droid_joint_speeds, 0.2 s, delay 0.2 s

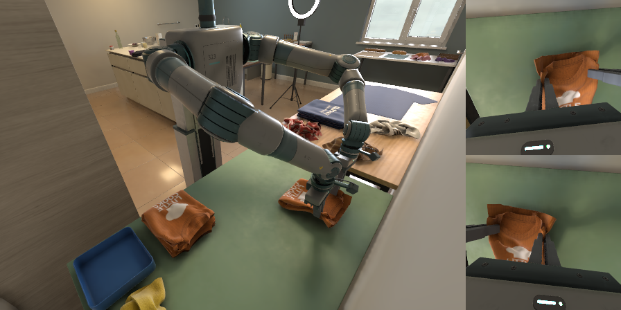R joints 89 16 -125 81 101 -44 60, 647 -46 65, 1 21 -98, 0 -98 -21, 7. L joints 79 27 -108 85 87 -56 58, 646 103 65, 2 -20 -98, 0 -98 20, 7. Torso joints 786. Base. Camera 806 -623 699, -59 57 -57, 71 70 -4

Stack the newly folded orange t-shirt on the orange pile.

[0.22, 0.09, -0.05, 0.37, -0.17, 0.06, 0.36, 0.97, 0.21, 0.09, -0.08, 0.36, -0.09, -0.02, 0.30, 0.94, 0.008, 0.000, 0.000, 0.00]
